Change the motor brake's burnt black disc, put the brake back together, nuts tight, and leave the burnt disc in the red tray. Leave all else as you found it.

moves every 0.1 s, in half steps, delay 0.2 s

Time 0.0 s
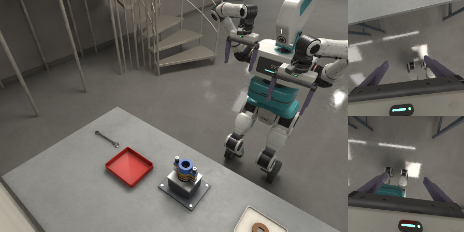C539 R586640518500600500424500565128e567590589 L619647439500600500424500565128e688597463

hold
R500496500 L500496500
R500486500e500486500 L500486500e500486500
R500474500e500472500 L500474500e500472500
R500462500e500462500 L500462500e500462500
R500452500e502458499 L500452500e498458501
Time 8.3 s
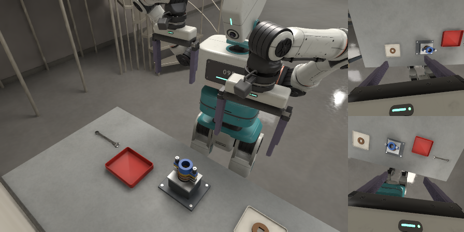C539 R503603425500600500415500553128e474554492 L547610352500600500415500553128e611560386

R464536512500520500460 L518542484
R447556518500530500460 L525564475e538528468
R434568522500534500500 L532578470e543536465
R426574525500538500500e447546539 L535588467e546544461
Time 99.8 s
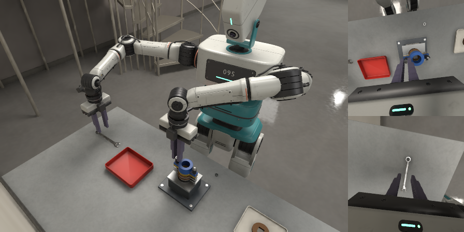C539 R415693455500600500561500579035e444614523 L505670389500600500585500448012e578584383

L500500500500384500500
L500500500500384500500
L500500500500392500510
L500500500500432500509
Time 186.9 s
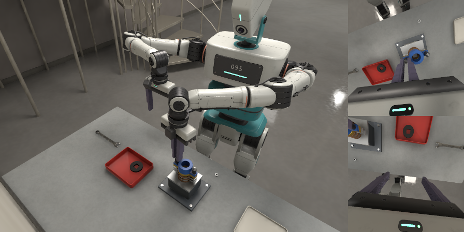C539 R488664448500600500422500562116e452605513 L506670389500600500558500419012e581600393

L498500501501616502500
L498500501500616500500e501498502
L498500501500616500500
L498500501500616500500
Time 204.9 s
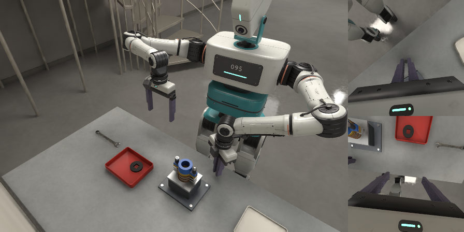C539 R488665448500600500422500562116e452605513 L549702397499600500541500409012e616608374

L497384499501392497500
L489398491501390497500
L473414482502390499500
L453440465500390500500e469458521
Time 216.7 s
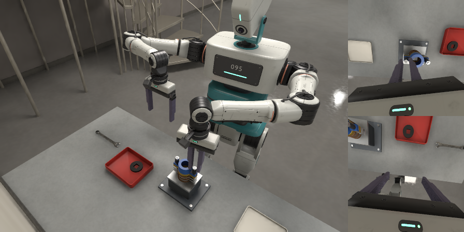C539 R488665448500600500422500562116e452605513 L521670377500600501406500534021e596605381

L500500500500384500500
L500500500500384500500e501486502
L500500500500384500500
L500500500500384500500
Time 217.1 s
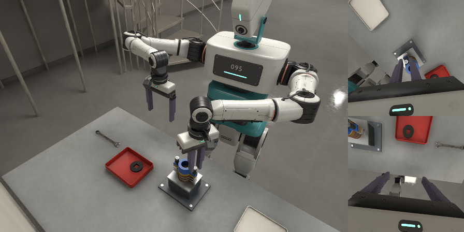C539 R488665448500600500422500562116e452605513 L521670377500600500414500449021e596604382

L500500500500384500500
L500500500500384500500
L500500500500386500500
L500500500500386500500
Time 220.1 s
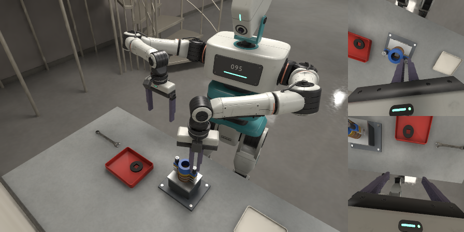C539 R488665448500600500422500562116e452605513 L521669376500600499596500473012e596597383

L500500500500616500500
L500500500500616500500
L502500499500616500500
L502500499500616500500e497504499
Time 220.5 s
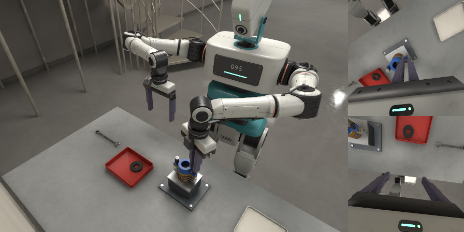C539 R488665448500600500422500562116e452605513 L521669376499600500541500409012e596600382

L502500499500614500500
L502500499500614500500
L502500499499616498500
L502500499499616498500
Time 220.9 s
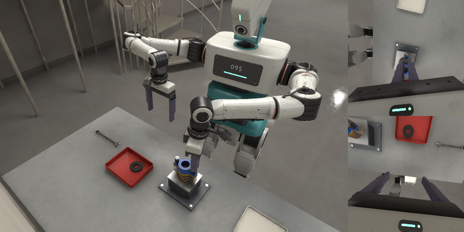C539 R488665448500600500422500562116e452605513 L521670377499600500457500410012e597601382

L502500499500616500500
L502500499500616500500
L502500499500616500500
L502500499500616500500
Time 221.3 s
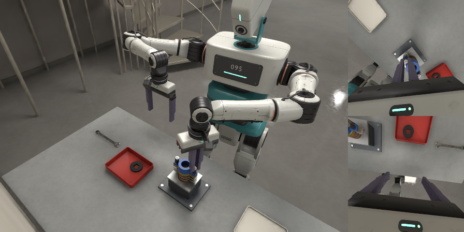C539 R488665448500600500422500562116e452605513 L521670377500600501403500475012e596604382

L502500499500616500500
L502500499500616500500
L499500498500608500510
L500500500498568501509
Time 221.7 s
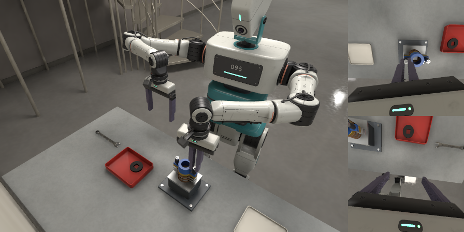C539 R488665448500600500422500562116e452605513 L521670377500600501419500558012e596605381

hold
hold
L500500500500500500500
hold
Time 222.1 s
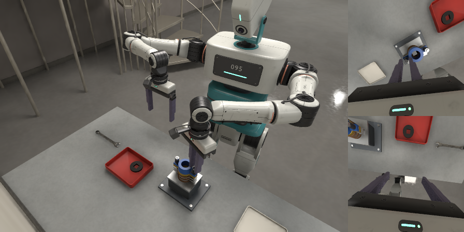C539 R488665448500600500422500562116e452605513 L521670377500600500449500586021e596606381

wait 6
L500500500500452500500e501488502
L500500500500404500500
L500500500500386500500
L500500500502384499500
L498500501502384499500
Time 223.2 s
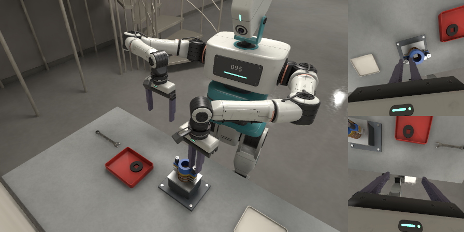C539 R488665448500600500422500562116e452605513 L521670377500600500422500563021e596604381

L498500501500384500500
L500500500498384501500
L502500499500384500500
L502500499501384502500
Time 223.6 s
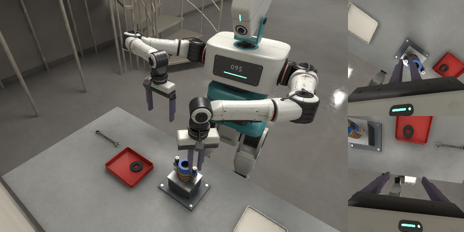C539 R488665448500600500422500562116e452605513 L521670377500600501402500481021e596604382

L499500498500384500500
L500500500500384500500
L498500501500384500500
L500500500500384500500e501482504
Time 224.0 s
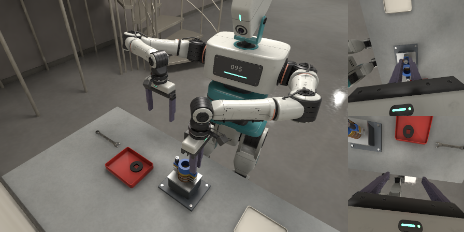C539 R488664448500600500422500562116e452605513 L521670376500600500452500412021e596602382

L500500500500384500500
L500498500500384500500
L500500500500384500500
L500500500500384500500
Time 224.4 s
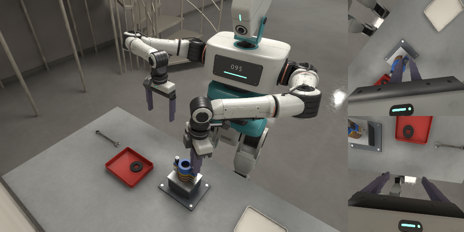C539 R488664448500600500422500562116e452605513 L521670376500600500536500407021e596599382

L500500500500386500500
L500500500500386500500
L500500500500384500500
L500500500499384498500
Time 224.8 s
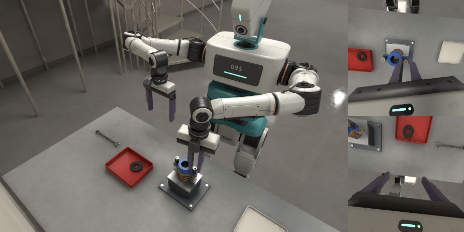C539 R488665448500600500422500562116e452605513 L521670376500600500595500468021e596597383

L500500500500384500500
L500500500500384500500
L500500500500392500479
L500500500500432500500
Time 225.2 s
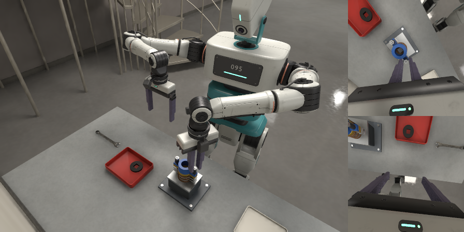C539 R488665448500600500422500562116e452605513 L521670376500600500586500552021e596595384

hold
hold
L500500500
hold
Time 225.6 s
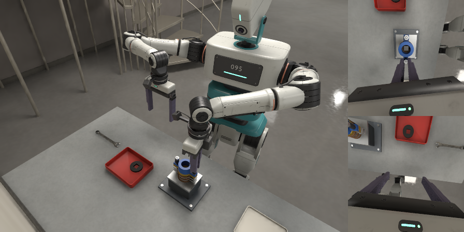C539 R488665448500600500422500562116e452605513 L521670377500600500548500588012e595593385

hold
L500500500500548500500
L500500500500596500500
L500500500500614500500
L500500500500616500500
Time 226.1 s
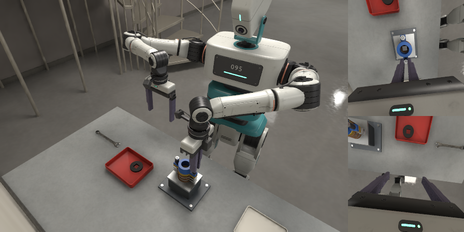C539 R488665448500600500422500562116e452605513 L521670377500600500568500573012e595594385

L500500500500616500500e501506497
L500500500500616500500
L500500500500616500500
L500500500500616500500
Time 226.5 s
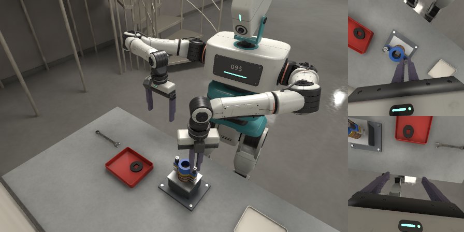C539 R488664448500600500422500562116e452605513 L521670376500600500600500495012e596596384

L500500500500616500500
L500500500500616500500
L500500500500616500500
L500500500500616500500
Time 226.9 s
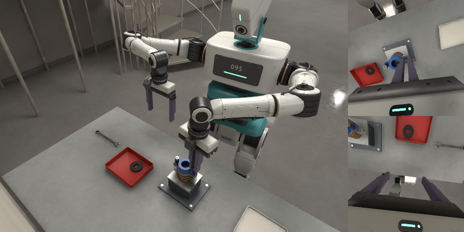C539 R488665448500600500422500562116e452605513 L521670377500600500560500420012e596599383

L500500500500614500500
L502500499500614500500
L502500499500616500500
L502500499500616500500
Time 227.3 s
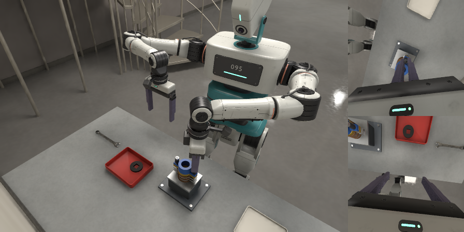C539 R488665448500600500422500562116e452605513 L521670377500600500478500403012e596601382

L500500500500616500500
L500500500500616500500
L502500499500616500500e500498500
L502500499500616500500
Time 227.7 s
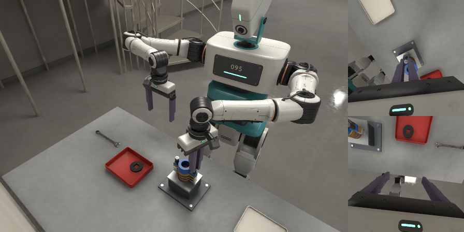C539 R488665448500600500422500562116e452605513 L521670377499600500411500455012e597604381

L502500499499616498500
L502500499499616498500
L500500500500616500500
L500500500500608500510
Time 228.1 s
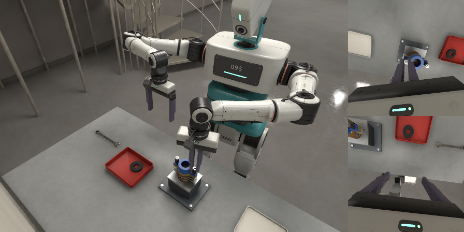C539 R488665448500600500422500562116e452605513 L521670377500600500408500539012e596604381

L500500500500568500509
hold
L500500500
hold
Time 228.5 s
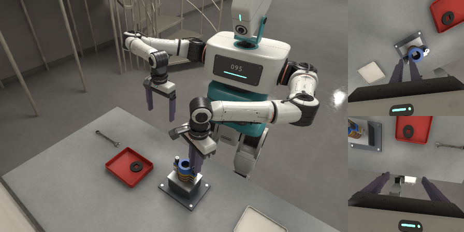C539 R488665448500600500422500562116e452605513 L521670377500600500449500586022e596606381

L500500500500500500500
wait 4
L500500500500452500500
L500500500500402500500
L500500500500386500500
